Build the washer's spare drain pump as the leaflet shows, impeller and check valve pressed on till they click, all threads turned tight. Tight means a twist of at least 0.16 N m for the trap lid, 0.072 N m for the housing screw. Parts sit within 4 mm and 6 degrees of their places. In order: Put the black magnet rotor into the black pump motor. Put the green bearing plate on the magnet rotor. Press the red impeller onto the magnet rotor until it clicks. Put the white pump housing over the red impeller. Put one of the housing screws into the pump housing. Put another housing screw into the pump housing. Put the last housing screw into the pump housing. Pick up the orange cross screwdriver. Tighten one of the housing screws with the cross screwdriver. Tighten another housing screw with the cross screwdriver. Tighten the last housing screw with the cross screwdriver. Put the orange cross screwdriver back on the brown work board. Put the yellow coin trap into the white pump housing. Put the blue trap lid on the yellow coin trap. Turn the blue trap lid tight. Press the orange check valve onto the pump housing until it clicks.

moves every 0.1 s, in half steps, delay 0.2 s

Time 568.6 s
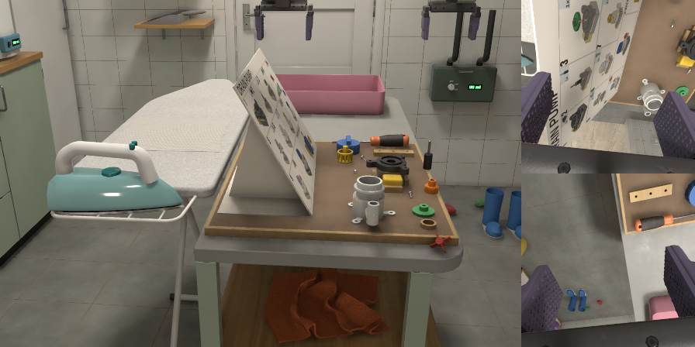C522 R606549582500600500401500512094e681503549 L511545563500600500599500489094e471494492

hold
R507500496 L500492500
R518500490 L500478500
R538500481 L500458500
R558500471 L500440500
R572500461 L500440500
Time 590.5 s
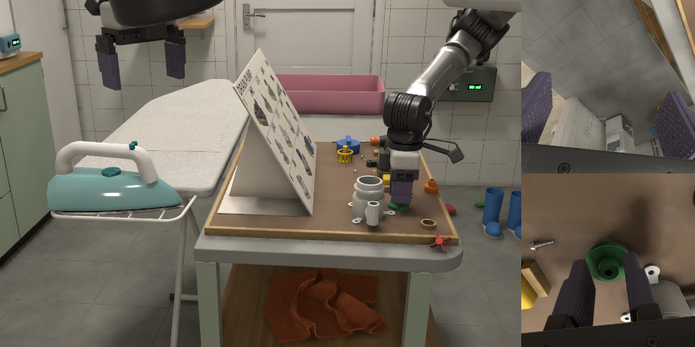C522 R569620514500600500488500401029e619543571 L456543455500600500576500565094e479499376

R499500502500500500471
hold
hold
hold
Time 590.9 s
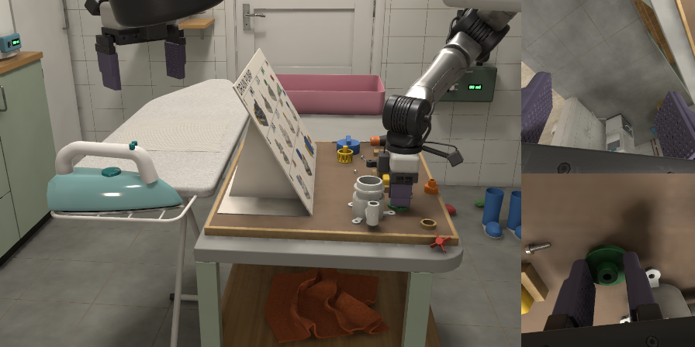C522 R569621514500600500488500401029e619543571 L456543455500600500576500565094e479499376

hold
hold
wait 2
R502488501
R501472504500502500500
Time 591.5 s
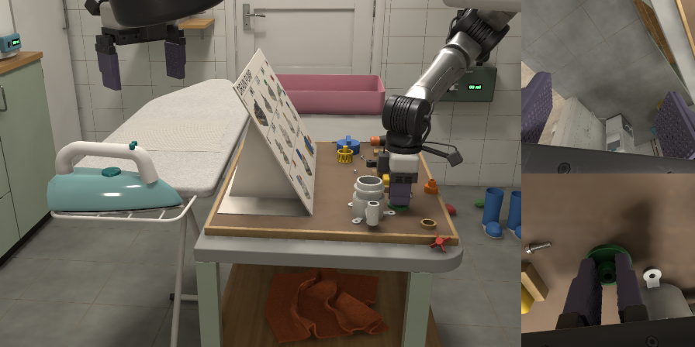C522 R569621514500600500488500401016e619543571 L456543455500600500576500565094e479499376

R501444517500506500500
R501422530500510500500
R504408547500514500500e526456544
R506408561500518500500e537450550
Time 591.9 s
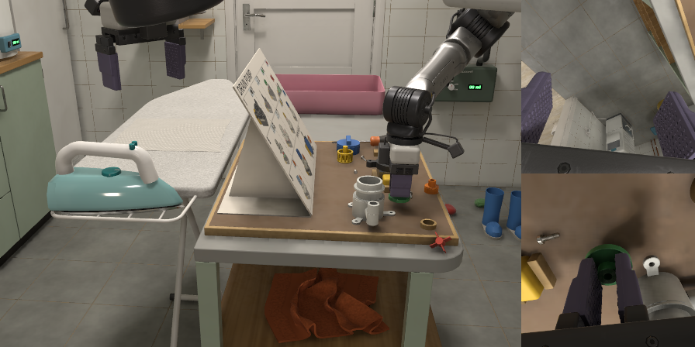C522 R569612516500600500486500401016e621538576 L456543455500600500576500565094e479499376

R509430583500520500500e547448549
R510460600501520498500
R509492604499518497500
R507514595500514500500
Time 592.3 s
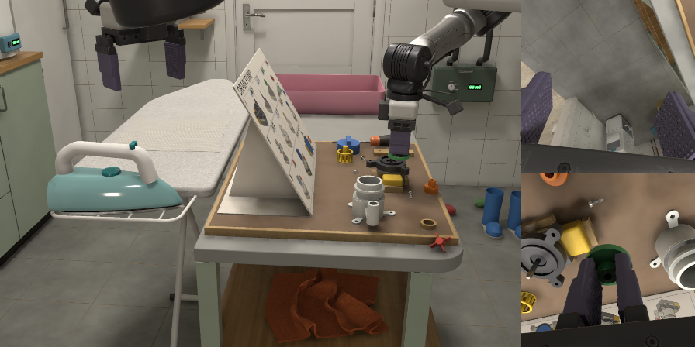C522 R570596529499600500474500403016e627530584 L456543455500600500576500565094e479499376

R506522567500510500500
R505518537500506500500
R500510515
hold
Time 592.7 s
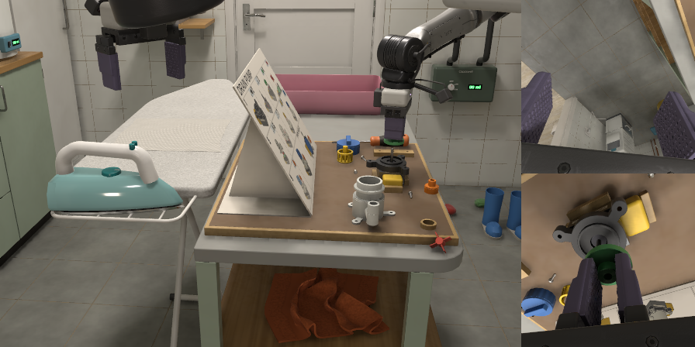C522 R572598549500600499463500407016e637524589 L457543455500600500576500565094e479499376

R500500500
hold
R500502500
R500510500
R500520500501500503500
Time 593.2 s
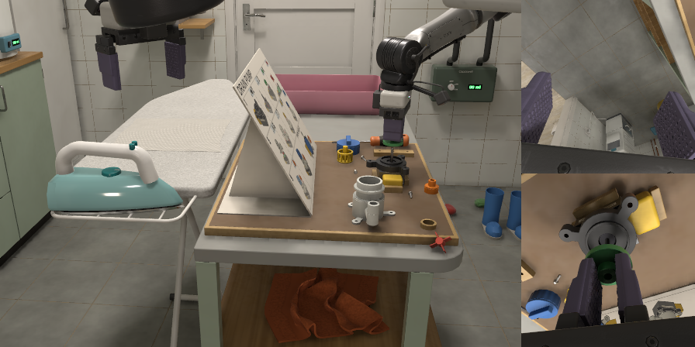C522 R572598550500600500463500407016e638524589 L456543455500600500576500565094e479499376

R501524498
R503526499
R500526500
R499524502
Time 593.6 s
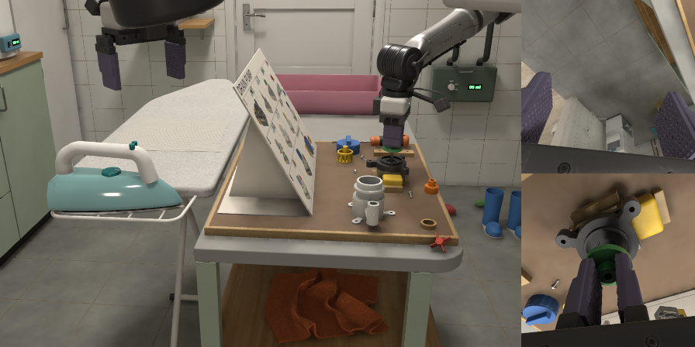C522 R572603550499600500463500407016e638526588 L456543455500600500576500565094e479499376

R500516500
hold
hold
hold
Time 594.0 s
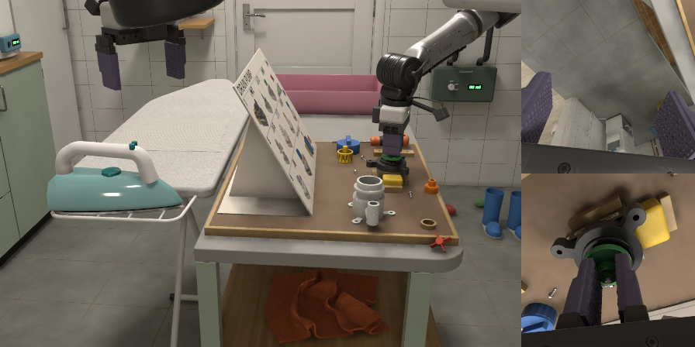C522 R572607550499600500463500407016e637528587 L456543455500600500576500565094e479499376

R500502500
R500506500
R500510500
R500512500
R500510500
hold
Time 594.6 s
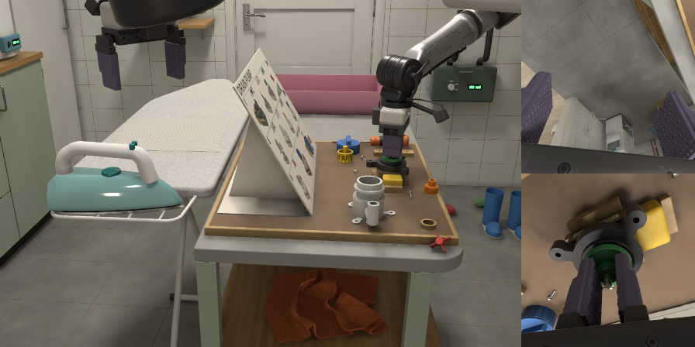C522 R572608550499600500463500407016e637528586 L456543455500600500576500565094e479499376

R502500501
hold
hold
hold
hold
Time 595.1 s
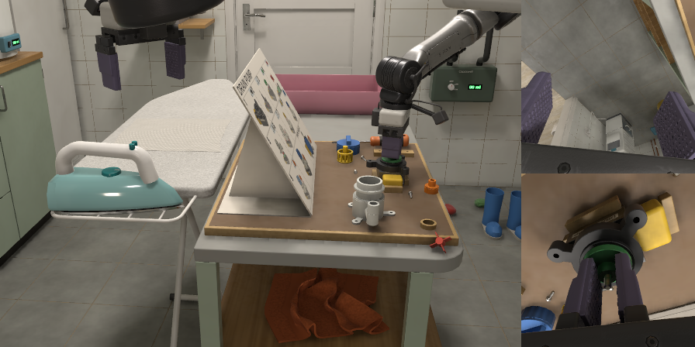C522 R571608550499600500463500407016e637529586 L456543455500600500576500565094e479499376

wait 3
R502498501
hold
R500500500
R500504500
R500508500
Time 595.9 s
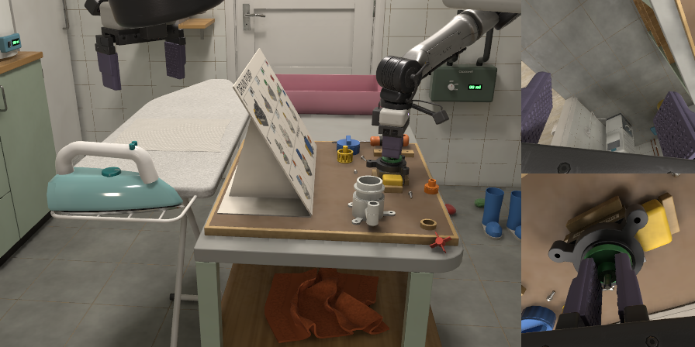C522 R572608550499600500463500407016e637528586 L456543455500600500576500565094e479499376

hold
R500500500
hold
hold
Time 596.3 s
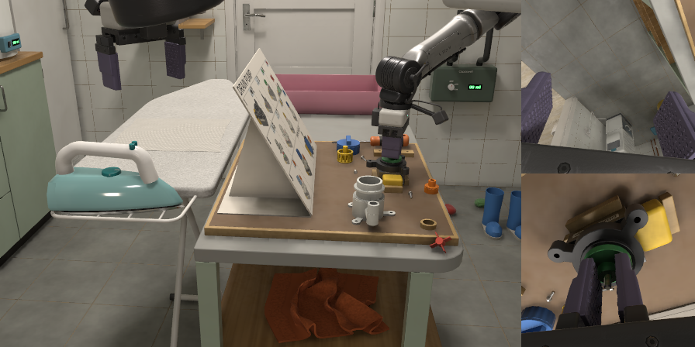C522 R572609550499600500463500407016e637528586 L456543455500600500576500565094e479499376

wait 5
R500498500
hold
hold
R497504501
R497508501
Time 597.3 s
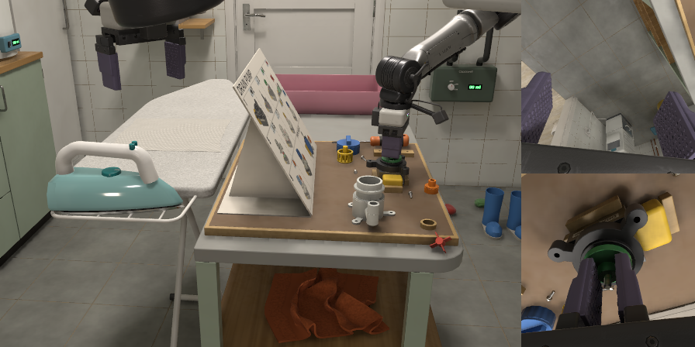C522 R572608550499600500463500407016e637528586 L456543455500600500576500565094e479499376

R500506500
R498500499
R498498499
hold
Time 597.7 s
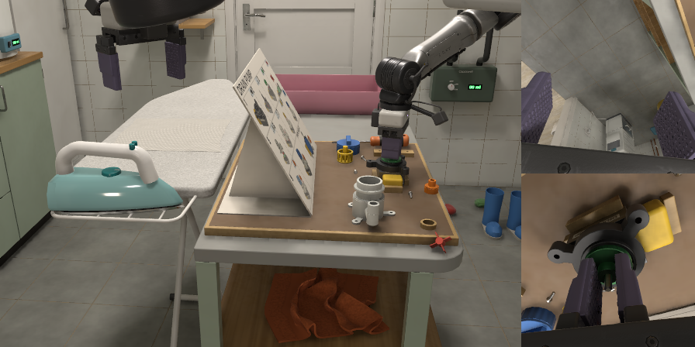C522 R571609550499600500463500407016e637529586 L457543455500600500576500565094e479499376

hold
hold
hold
R500500500500500500512
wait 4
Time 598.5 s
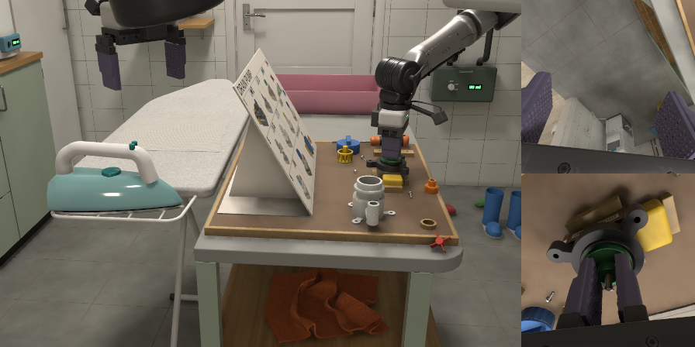C522 R571609550499600500463500407016e636529586 L456543455500600500576500565094e479499376

hold
R500496500
R500488500
R502476501500500500520
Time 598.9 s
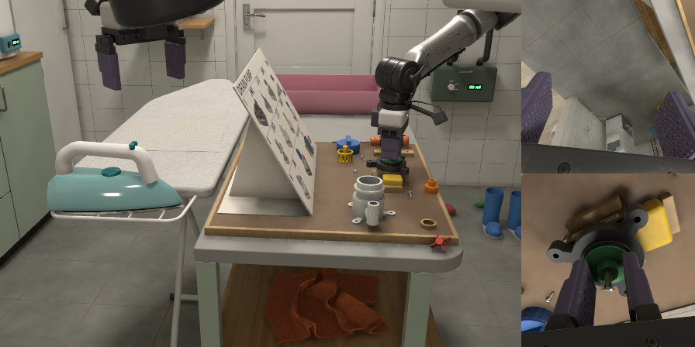C522 R571609550499600500463500407028e636529586 L456543455500600500576500565094e479499376

R507462498
R512454495
R512460495
R510474495
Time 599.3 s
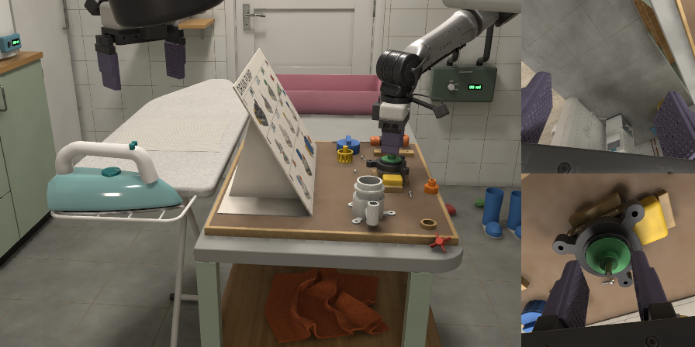C522 R572602550499600500463500407048e638525588 L456543455500600500576500565094e479499376

R506488496
hold
hold
R500502487502510501510
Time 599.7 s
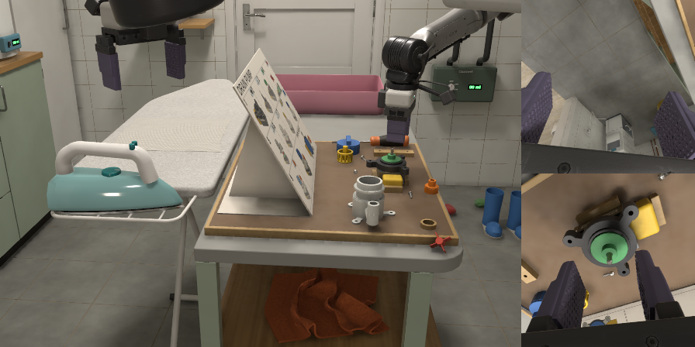C522 R574598549499600500463500407048e640524589 L456543455500600500576500565094e479499376

R500506468501522503500
R499510443503540505500
R499514424504556506500
R501518410506566506500
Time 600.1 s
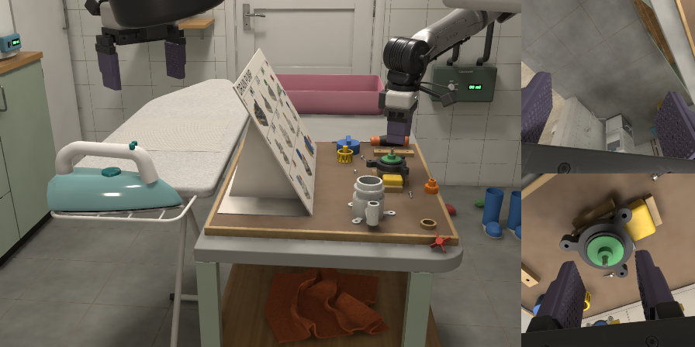C522 R574598544498600501453500412049e639528586 L456543455500600500576500565094e479499376

R499518403506570506500
R500518401508572507500
R502518402509572505500
R503516400510572503500e462564423
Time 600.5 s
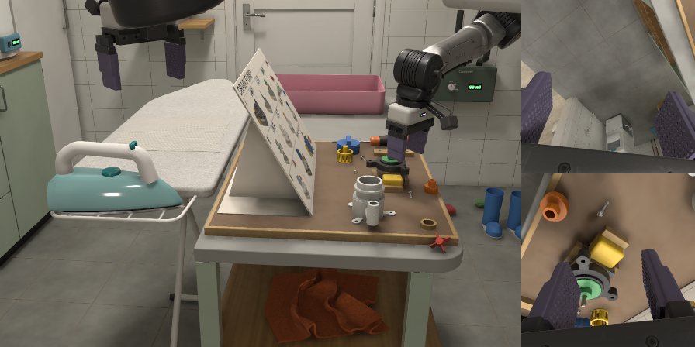C522 R574602525496600508416501445058e635545573 L456543455500600500576500565094e479499376

R503516400510574503500e440544432
R502516402510574501500e430534436
R504518403509572499500e432530430
R505518401509572499500e436528425
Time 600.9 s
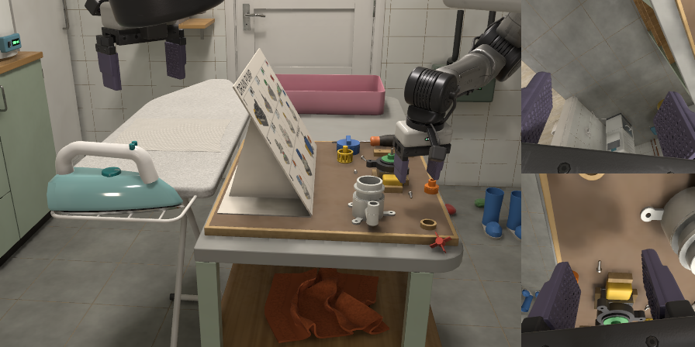C522 R575606503500599516400500497058e624556558 L456543455500600500576500565094e479499376

R504518403509572499500e441524422
R503518413508564496500e449518429
R502518427506552496500e460510441
R503516453503536497500e475504460
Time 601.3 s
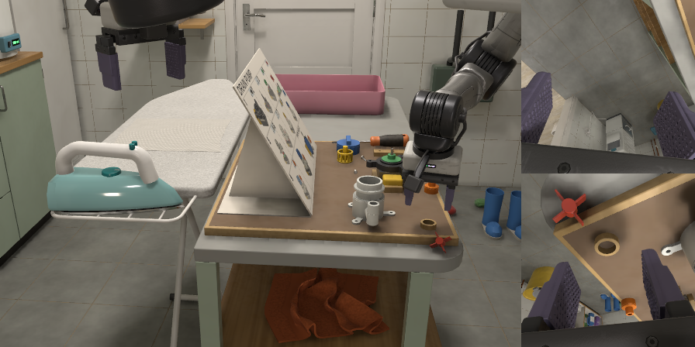C522 R576610482511597520412500548058e612561541 L456543455500600500576500565094e479499376

R502512473502520501500e487500481
R501508492500508500500e494500494
hold
hold
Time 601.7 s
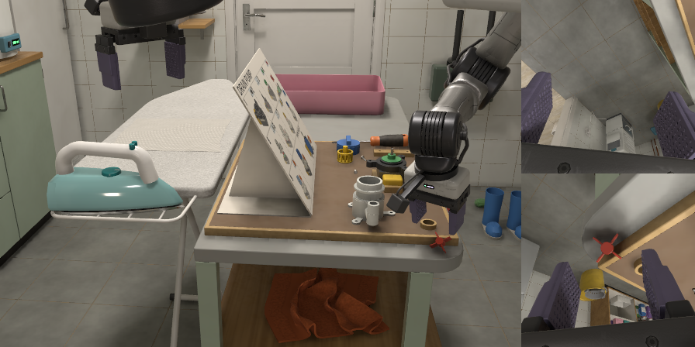C522 R577613473517596520425500567058e608562535 L456543455500600500576500565094e479499376

hold
R505506504500500500482e498496508
R508514509500498500500e495492515
R512522516e491488522
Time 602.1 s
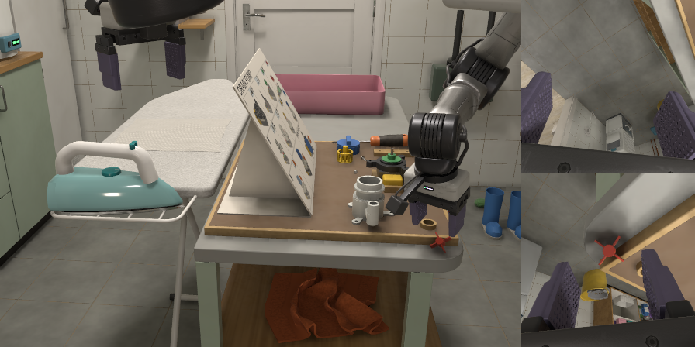C522 R576613473518597519426500567058e608561536 L456543455500600500576500565094e479499376

R513530517500498500500e486486523
R510532514500498500500e484486518
R506530506e491492508
R501522503
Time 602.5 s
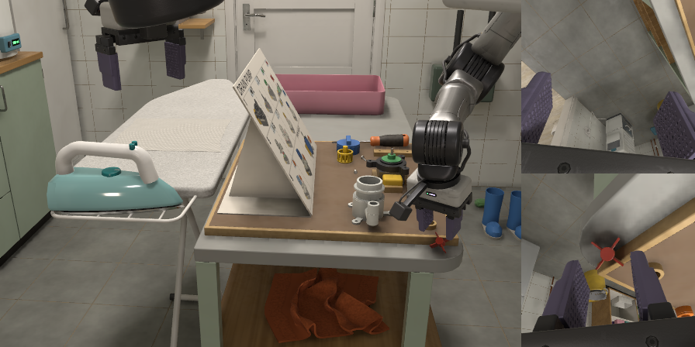C522 R579618476517596520425500566040e605559540 L456543455500600500576500565094e479499376

R502514501
R500506500
R500502500
hold
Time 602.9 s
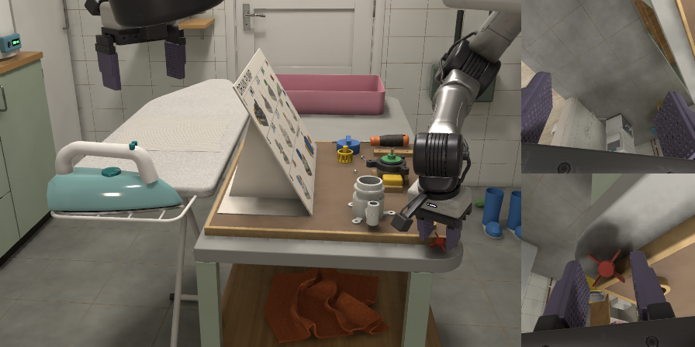C522 R580623477517596520424500565040e605559540 L456543455500600500576500565094e479499376

R500500500500500500460
hold
hold
hold
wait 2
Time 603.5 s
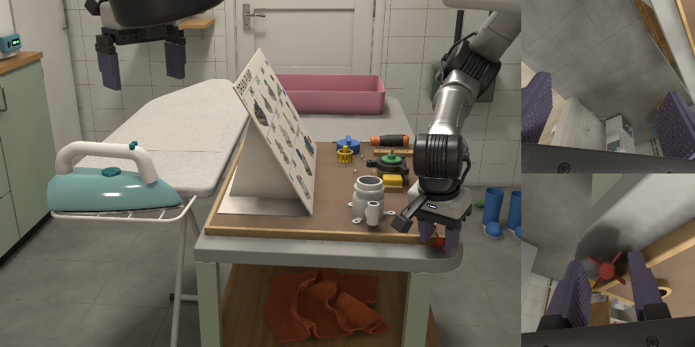C522 R580623477517596520424500565029e605559540 L456543455500600500576500565094e479499376

hold
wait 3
R500488500
R499474502499498502500
R498456512491496508500
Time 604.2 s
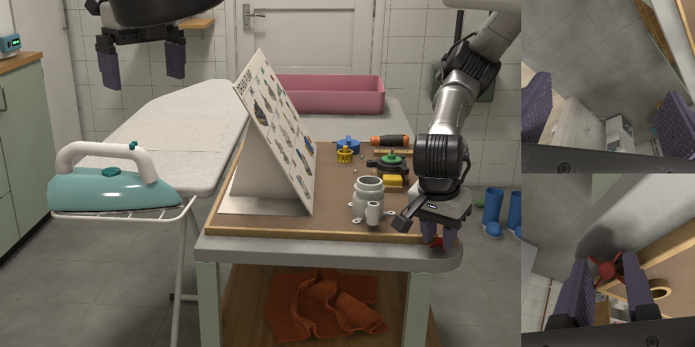C522 R580622477517596520424500565028e605558540 L456543455500600500576500565094e479499376

R502446528481492513500
R504452558467486523500
R505466583454480532500
R508484601443476534500
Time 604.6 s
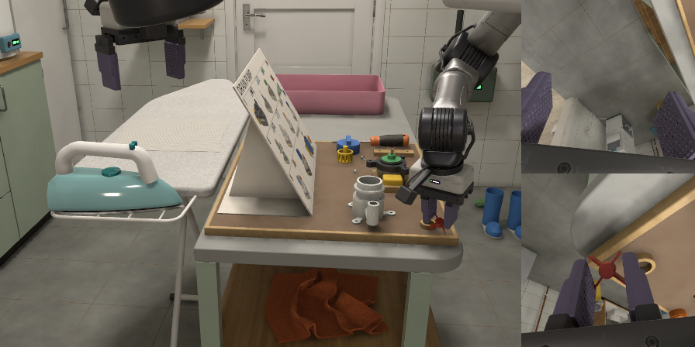C522 R580612483506600507420501560028e609553554 L456543455500600500576500565094e479499376

R509502604439476533500e649430617
R507524588444478530500e627442576
R506540567452482525500
R499538542469490517500
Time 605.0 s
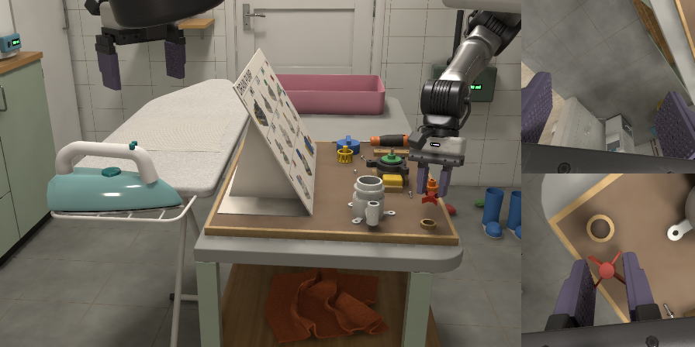C522 R581612503486592464411504545028e635539579 L457543455500600501576500565094e479499376

R497530522484496510500
R501518504
hold
hold
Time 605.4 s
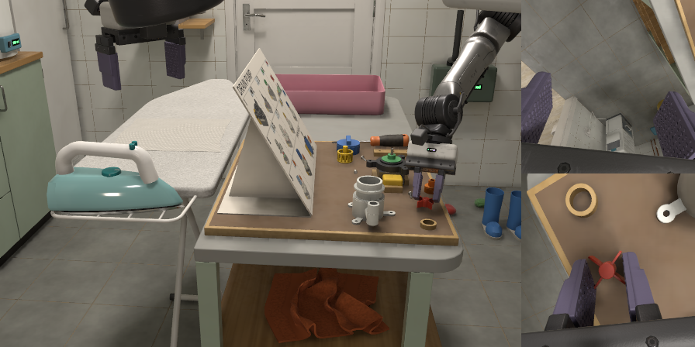C522 R581618509481584450408503539028e637535582 L456543455500600500576500565094e479499376

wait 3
R500502500
R500504500
R500508500
R500508500
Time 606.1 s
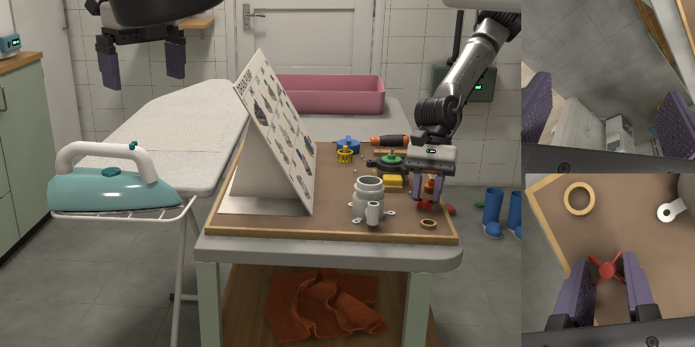C522 R581619509481584450408503539028e637535582 L456543455500600500576500565094e479499376

R500506500
R500504500500500500514
hold
hold
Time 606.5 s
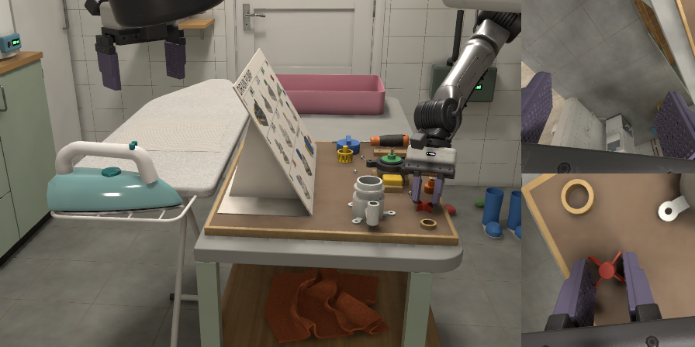C522 R581620509481585450408503539028e637536581 L456543455500600500576500565094e479499376

hold
hold
hold
hold
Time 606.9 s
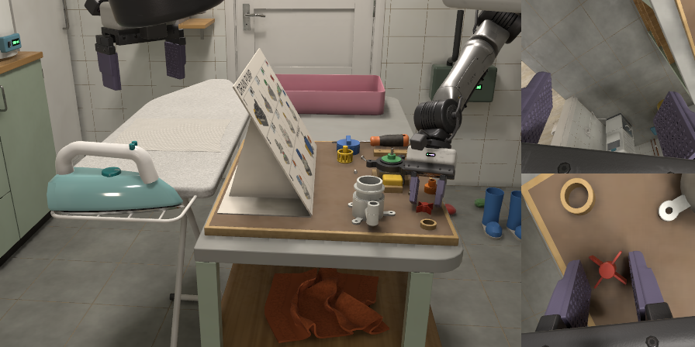C522 R581620509481585450408503539042e637536581 L456543455500600500576500565094e479499376

hold
R500502500509498497500
R501502498519498493500
R499502496531498489500
R499502497542498486500
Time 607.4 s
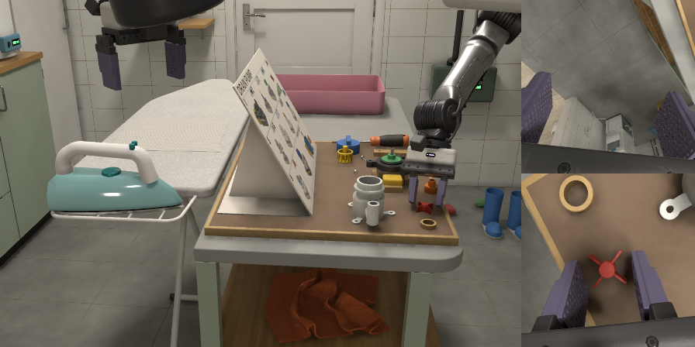C522 R581620509484588456408502539042e637537580 L456543455500600500576500565094e479499376

R498504499547500484500
R498506499545500483500e444524472
R498508499538500485500
R497508501529500488500
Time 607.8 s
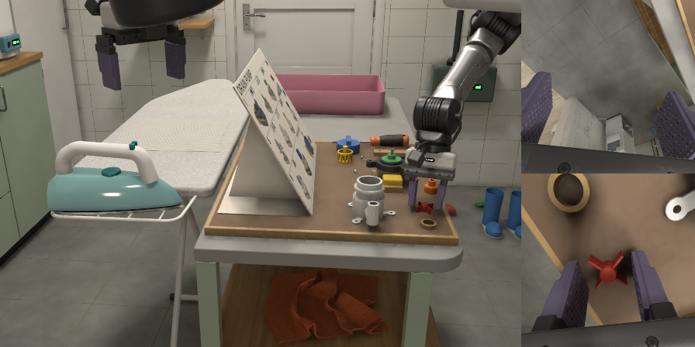C522 R581621509494599486408500538042e628542575 L457543455500600500576500565094e479499376

R503506499515500492500
R503506499505500497460
R502504501503500499460
R500500500500500500460
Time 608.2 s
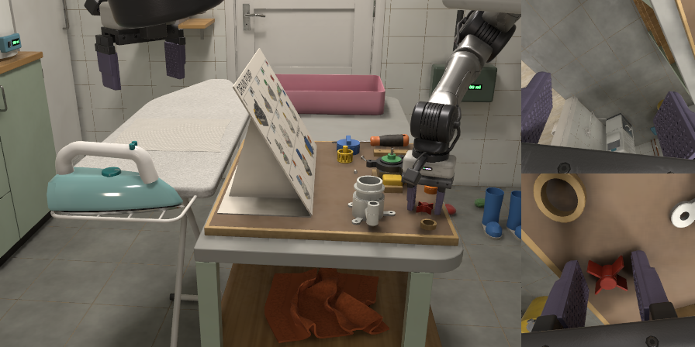C522 R581623509500600500408500538042e623545571 L456543455500600500576500565094e479499376

hold
R499500502500500500500
R499500502500500500466
hold
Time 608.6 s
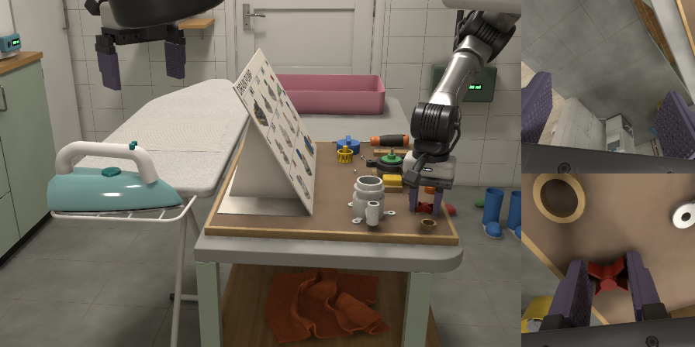C522 R581623509500600500408500538029e623545571 L456543455500600500576500565094e479499376

hold
hold
hold
R500490500
R501478503
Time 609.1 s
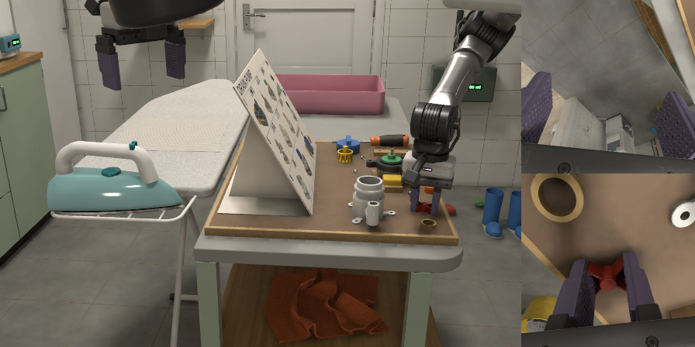C522 R581623509500600500408500538028e623545571 L456543455500600500576500565094e479499376

R498456514
R494434525
R491418541
R489412553
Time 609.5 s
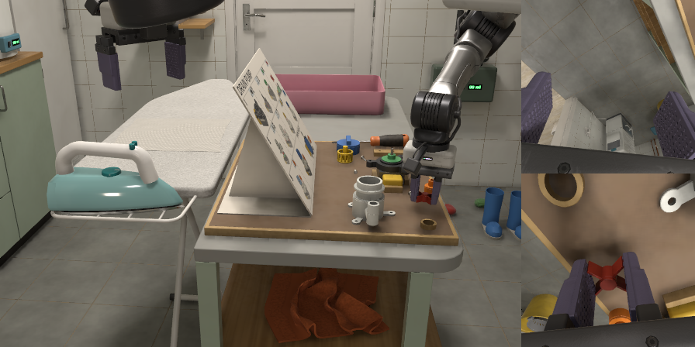C522 R580613511500600500408500538028e623540576 L456543455500600500576500565094e479499376

R485424567501498498500e509430551
R483442581
R478470596
R479494605
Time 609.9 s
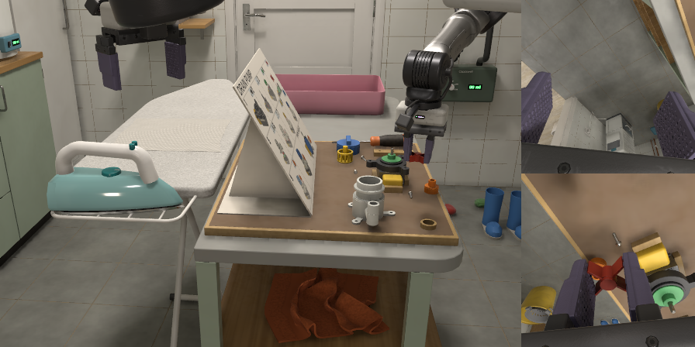C522 R577597525500600500407500538028e626526586 L456543455500600500576500565094e479499376

R479510598
R483520581
R487520553499498502500
R495514530
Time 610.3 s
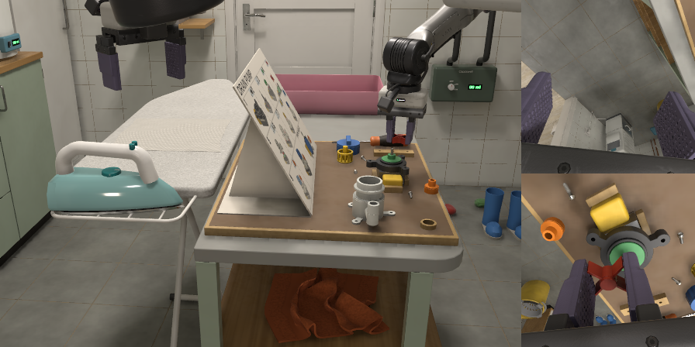C522 R573598544501600500407501538028e631519591 L456543455500600500576500565094e479499376

R498508512
hold
hold
hold
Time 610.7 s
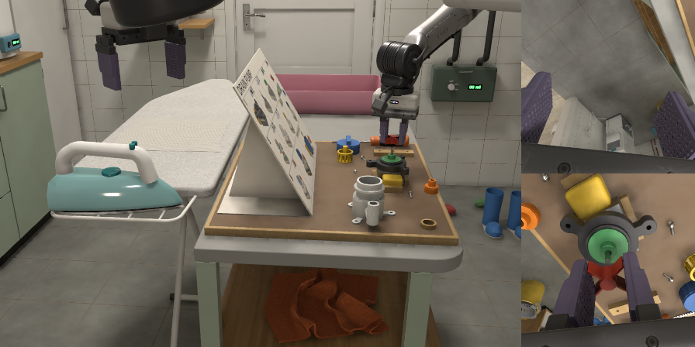C522 R572600550500600499407500537028e632518591 L456543455500600500576500565094e479499376

R500502500
R500506500
R500510500
R500510500
R500510500
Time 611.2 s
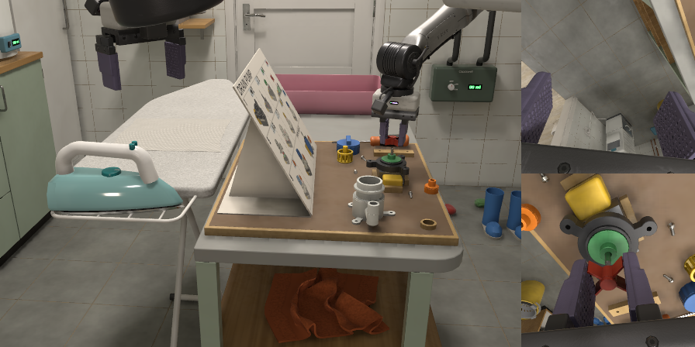C522 R572601550500600499407500537028e632519591 L456543455500600500576500565094e479499376

R500512500
R500512500
R501512498
R501512498
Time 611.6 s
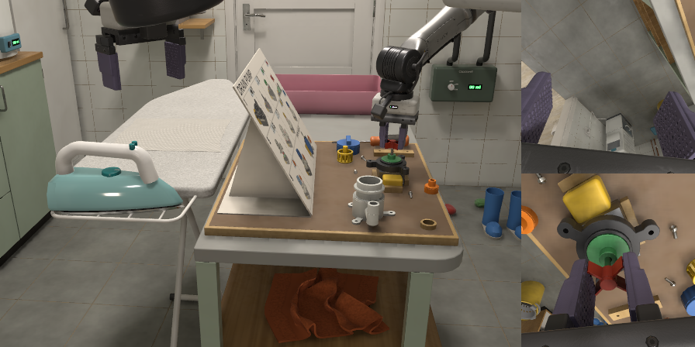C522 R572604550500600500407500537028e632520590 L456543455500600500576500565094e479499376

R500512500
R500510500
R500510500
R500512500
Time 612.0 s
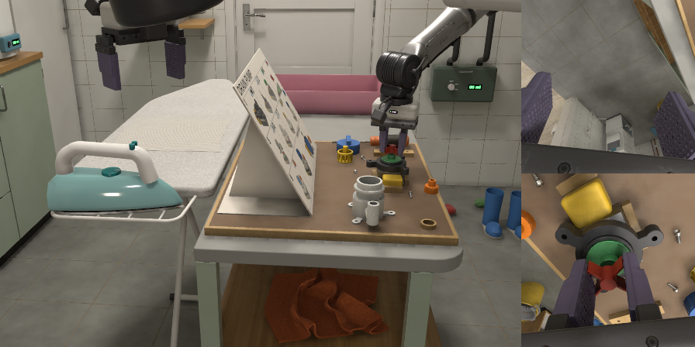C522 R572606550500600499407500537028e632522590 L456543455500600500576500565094e479499376

R502516501
R502520501
R502524501e490506497
R499500497500500500500e500500500
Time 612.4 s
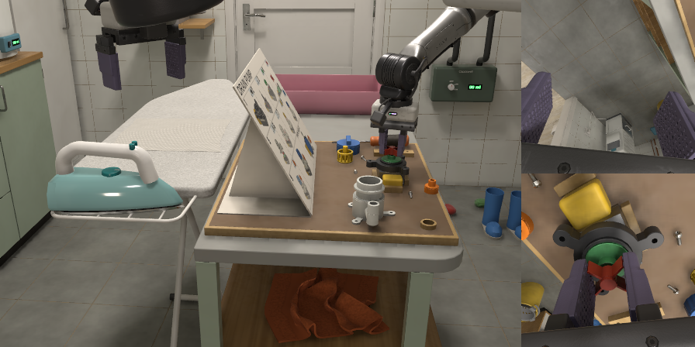C522 R572607550500600499407500537028e632522589 L456543455500600500576500565094e479499376

R501500498
hold
hold
hold
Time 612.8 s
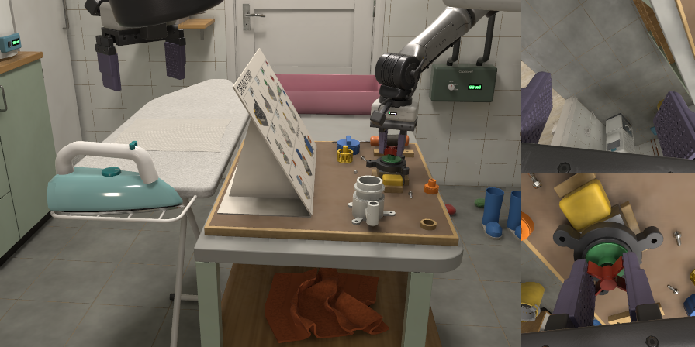C522 R572607549500600499407500537028e632522589 L457543455500600500576500565094e479499376

hold
R500500500500500500510
R502500501502500501508
hold
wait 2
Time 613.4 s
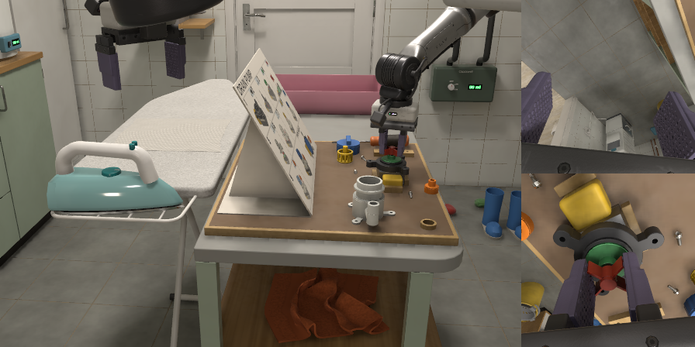C522 R572607549500600500407500537028e632522589 L456543455500600500576500565094e479499376

hold
hold
R500494500
R500486500500500500524
R497470497
